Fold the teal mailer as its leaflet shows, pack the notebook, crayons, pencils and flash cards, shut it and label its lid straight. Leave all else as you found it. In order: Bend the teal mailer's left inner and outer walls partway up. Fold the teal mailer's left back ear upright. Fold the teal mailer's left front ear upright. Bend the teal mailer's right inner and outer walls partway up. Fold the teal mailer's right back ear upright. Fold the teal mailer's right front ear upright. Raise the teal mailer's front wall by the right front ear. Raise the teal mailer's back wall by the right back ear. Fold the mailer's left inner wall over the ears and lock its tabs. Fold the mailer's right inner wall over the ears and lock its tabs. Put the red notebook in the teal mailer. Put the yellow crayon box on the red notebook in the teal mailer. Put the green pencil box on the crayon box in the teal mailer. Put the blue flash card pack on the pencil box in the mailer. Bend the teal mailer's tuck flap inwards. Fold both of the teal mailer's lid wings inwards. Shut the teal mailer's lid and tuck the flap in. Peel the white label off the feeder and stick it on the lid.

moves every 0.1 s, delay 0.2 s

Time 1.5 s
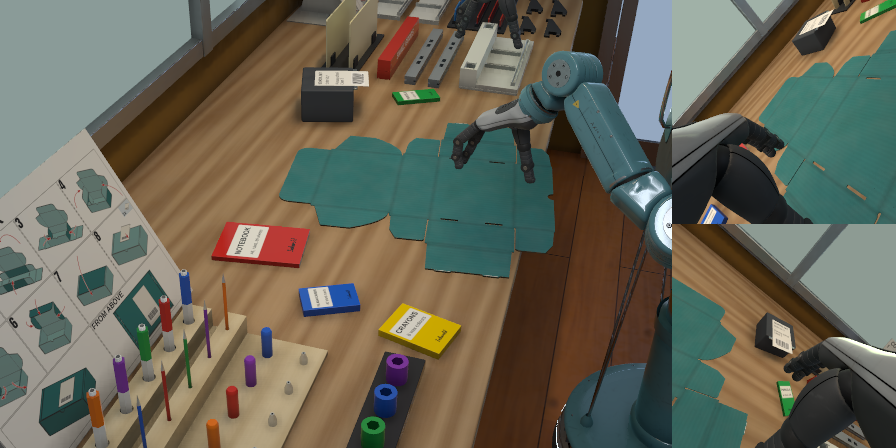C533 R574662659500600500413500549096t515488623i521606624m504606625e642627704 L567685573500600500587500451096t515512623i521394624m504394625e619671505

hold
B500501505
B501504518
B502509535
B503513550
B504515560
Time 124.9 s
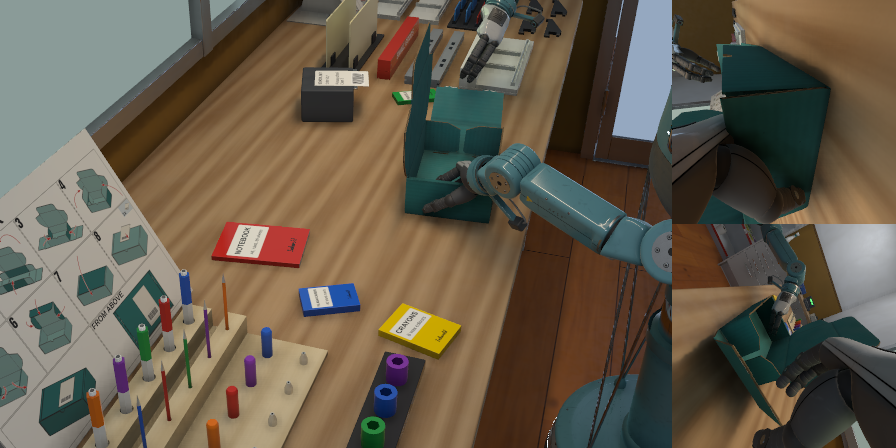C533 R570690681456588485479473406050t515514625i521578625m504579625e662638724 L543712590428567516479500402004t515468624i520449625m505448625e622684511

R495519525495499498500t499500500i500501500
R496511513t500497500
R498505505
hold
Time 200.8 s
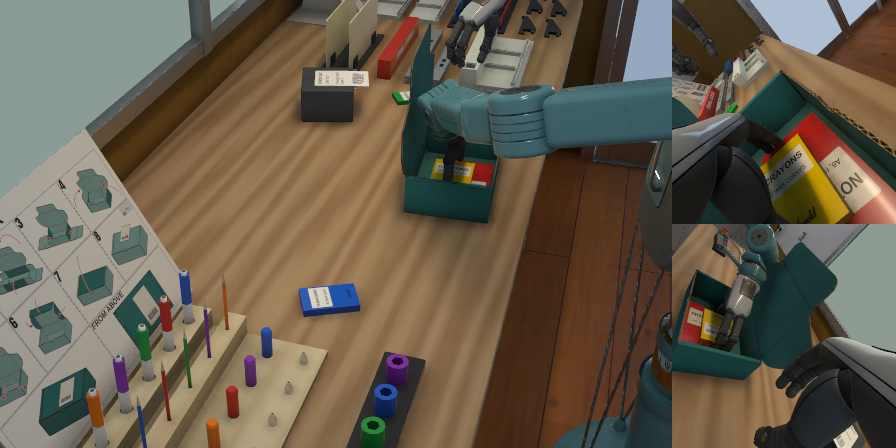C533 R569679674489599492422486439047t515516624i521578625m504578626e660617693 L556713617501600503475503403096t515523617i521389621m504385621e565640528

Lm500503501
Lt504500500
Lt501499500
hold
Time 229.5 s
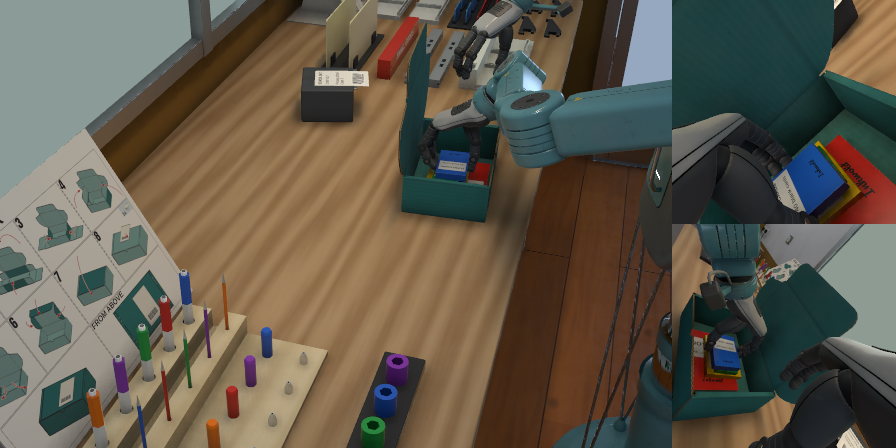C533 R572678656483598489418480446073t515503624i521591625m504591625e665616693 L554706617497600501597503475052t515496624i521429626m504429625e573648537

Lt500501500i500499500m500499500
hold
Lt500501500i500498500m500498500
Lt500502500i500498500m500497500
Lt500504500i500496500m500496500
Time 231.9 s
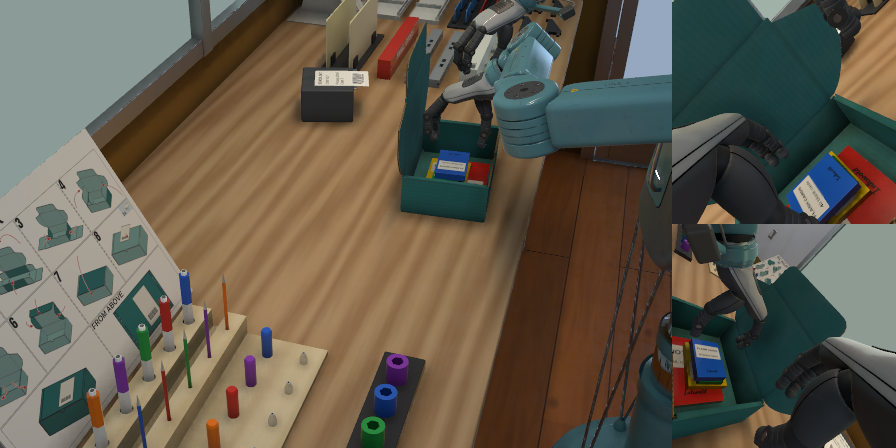C533 R569674653474596491414473456045t515517624i521576625m504577625e666615693 L557692615494600501594506467070t516496624i521411626m504411625e569643534

R490482482498513510500t500502500i500499500m500499500e496513500 L502499490500518506500e490495478
R489482483498513510500i500501500 L502499491500518506500
R488482482498513510500i500502500 L501499490499518506500
R489482482498514510500 L501499490499518506500
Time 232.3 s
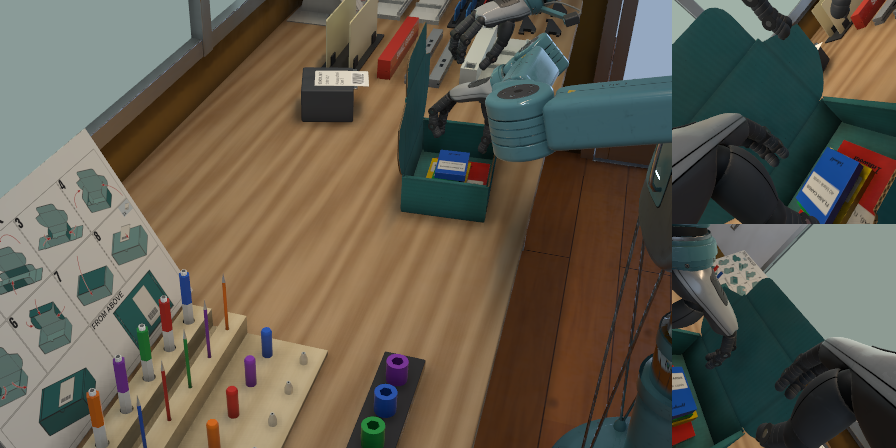C533 R565667645460591494413460473040t515519624i521574625m504575625e665618693 L558691611485599503582514445070t516496624i521411626m504411625e564640526

R489482482499514511500 L502499490499518506500
R489482481499513511500 L502499490500518506500
R489482481498513510500 L501499490500518506500
R490482481498513510500 L501499490499518506500e495490478
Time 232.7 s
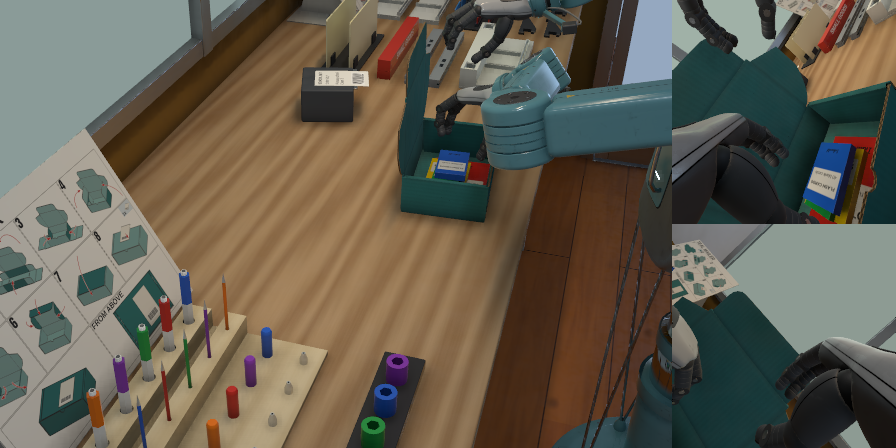C533 R559659637446584502416447491043t515518624i521576625m504575625e657621692 L558690607477597507563520425070t516496624i521411626m504411625e561638517

R490483482499513510500 L501499490499518506500e496488479
R490484482499513509500 L501500490500517506500e497490479
R490485484499512508500 L501500489500517506500
R492489488499509506500 L501499489499518506500
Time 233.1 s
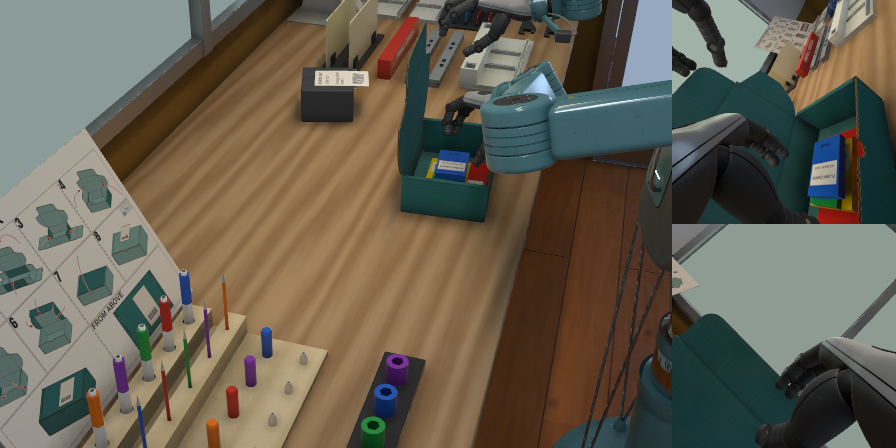C533 R555651629436576511425435508043t515518624i521576625m504575625e641625688 L558689603470595513538524411070t516496624i521411626m504411625e559634507

R496494493499505504500 L501498490499518506500
R499497497500503502500 L502499490499518506500
L502499490500518506500
L501500489500518506500
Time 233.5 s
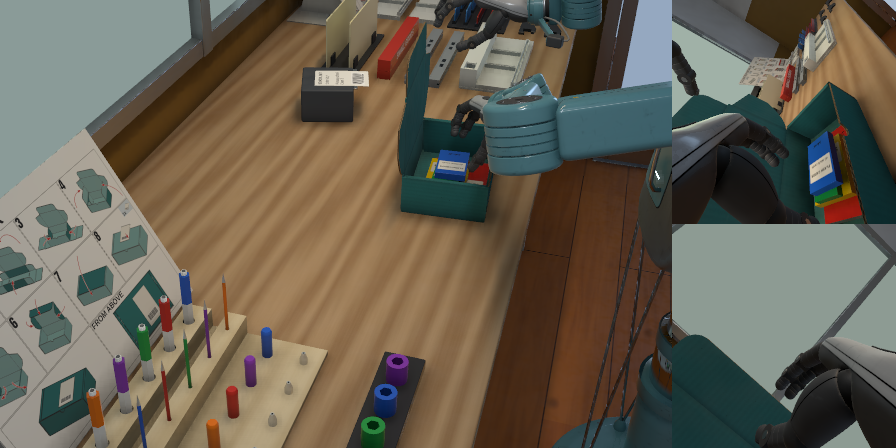C533 R552646625431571517431429517043t515518624i521576625m504575625e629627682 L559689598466592521511526404070t516496624i521411626m504411625e558630498

L500500490499516506500
L500501492499514505500
L500503495500510503500
L500505497500506502500
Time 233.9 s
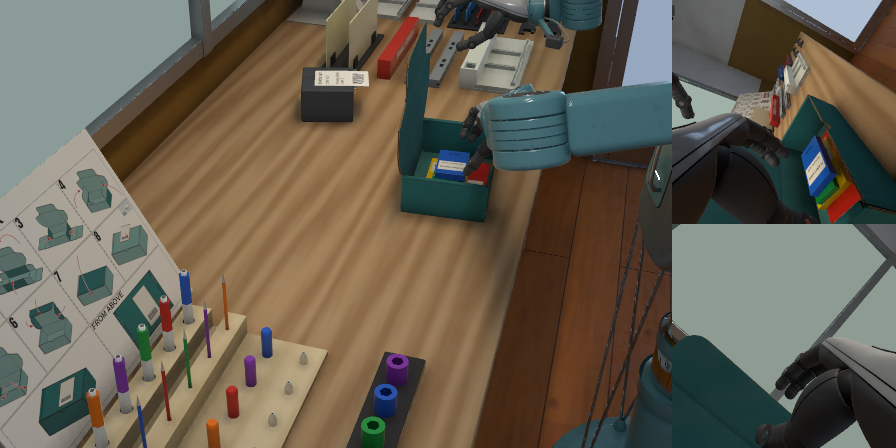C533 R552646625432571518432429517043t515518624i521576625m504575625e628627681 L559689594464589529484525404070t516496624i521411626m504411625e559625492

L501505499
hold
L500501500
hold
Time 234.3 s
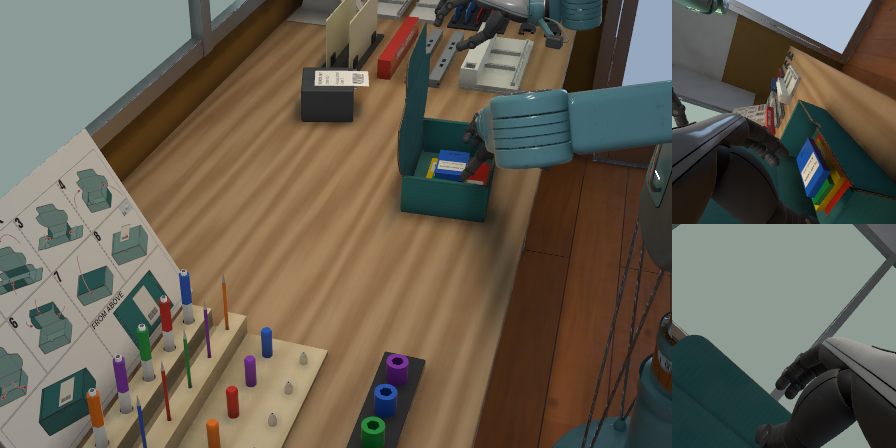C533 R552646625432571518432429517043t515518624i521576625m504575625e628627681 L559690593464588532476524406070t516496624i521411626m504411625e559624490

Lt500499500i500499500
R497500501 Lt500493500i500505500m500506500
R493501502 Lt500488500i500511500m500511500
R487503504 Lt499495500m500506500
R481506505e497499498 Lt499496500i500504500m500505500
R480507505e496499498 L500503500t500501500m500501500
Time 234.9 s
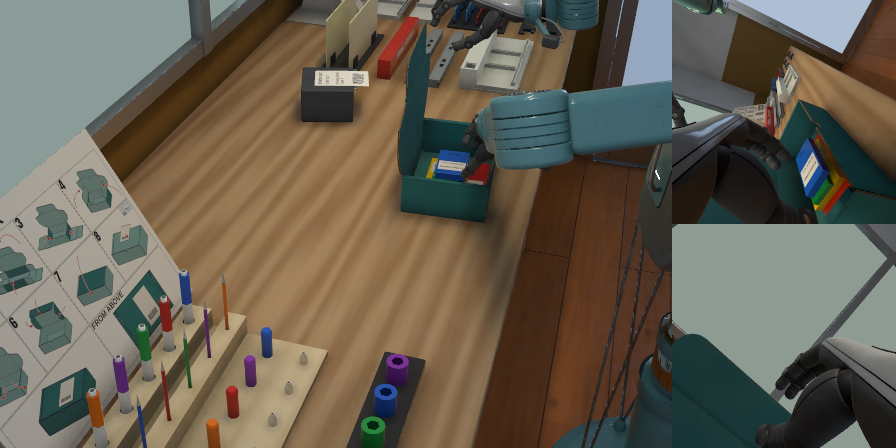C533 R550647626432571518431429517043t515518624i521576625m504575625e628627681 L559690593464588532476524406055t516488624i521418626m504419625e559624490

R484507504 L500506500t500496500i500502500m500502500
R489508502 L500508500t500498500i500502500m500502500
R493508501 L500509500m500501500
R497506501 L500511500t500494499i500505499m500503499
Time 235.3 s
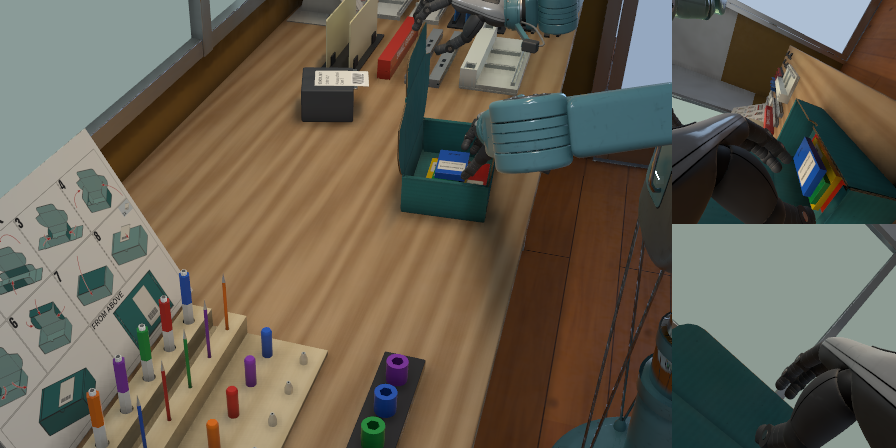C533 R542650628432571518431429517043t515518624i521576625m504575625e626627680 L559692593464588532476524406050t515486624i521421626m504421625e559625490

R499503501 L500512500t500499500i500500499m500501500
L499511500t501499500i500499500
R499501501 Lm500499501
L497509501t505501501
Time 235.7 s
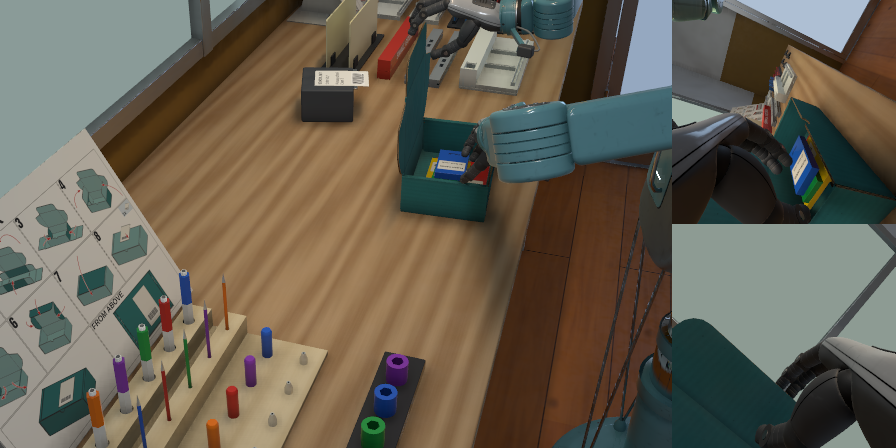C533 R541651628431571518432429517043t515518624i521576625m504575625e626629680 L560695593464588532476524406045t512483623i521424625m504423625e559628490

Lt506501501
hold
Lt507502502
R498501501 Lt508502502
R497501501 Lt508502502
R497501501 Lt509502502
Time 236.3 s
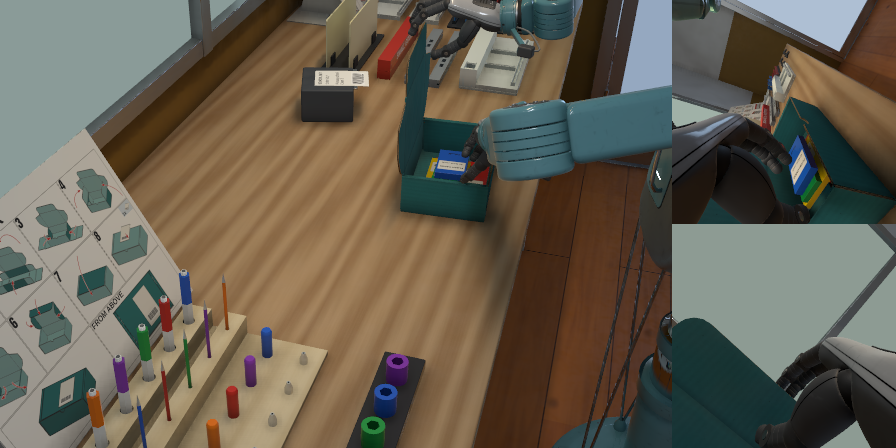C533 R541651628432571518432429517043t515518624i521576625m504575625e626629680 L560695593463588531476523406046t512483624i521422626m504422626e559628491

Lt509502501
Lt510502501
hold
Rt500503500i500497500m500497500
Rt500505500i500495500m500495500 Lt510503500
Ri500495500m500495500 Lt511503500
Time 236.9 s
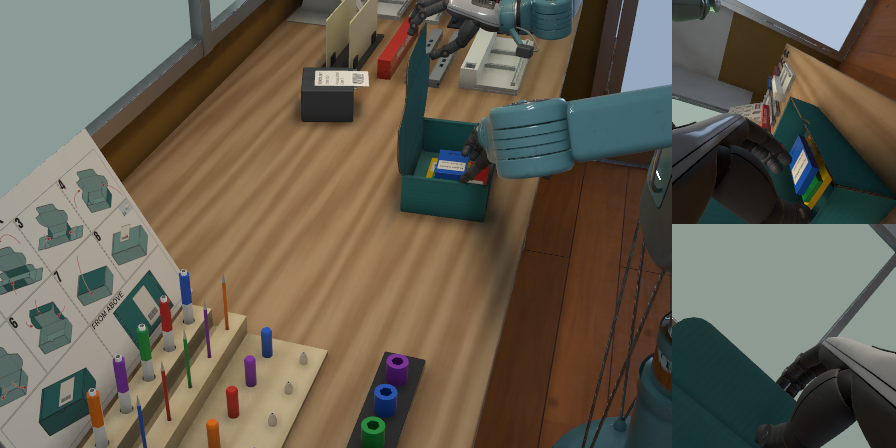C533 R541652628431571518432429517043t515518624i521576625m504575625e626629679 L560695593463588531476523406047t513483625i521422626m504422626e559627491

Rt500504500i500495500m500495500
Rt500504500i500495500m500495500
Rt500504500i500495500m500495500 Lt511503501
Rt500504500i500495500m500495500
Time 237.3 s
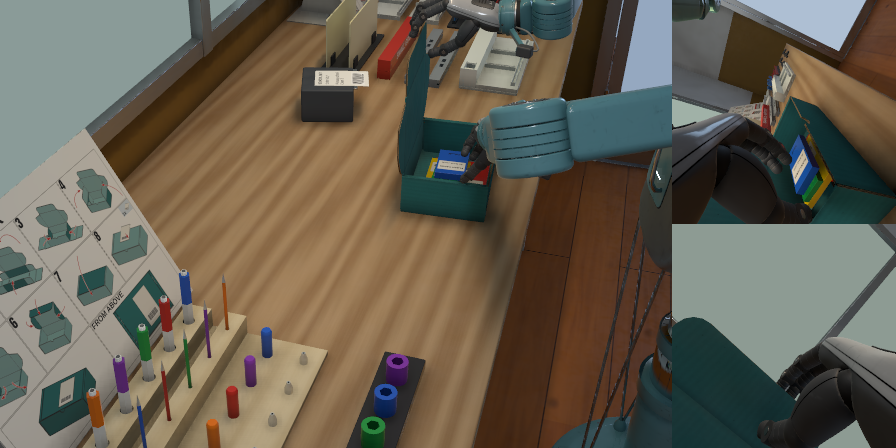C533 R541652628431571518432429517032t515523624i521570625m504570625e626629679 L560695593463588531476523406047t514484624i521422626m504422626e559627491

Rt500504500i500495500m500495500 Lt512503501
Rt500504500i500495500m500495500 Lt511502500
Rt500505500i500495500m500495500
Rt499505500i500494500m500495500
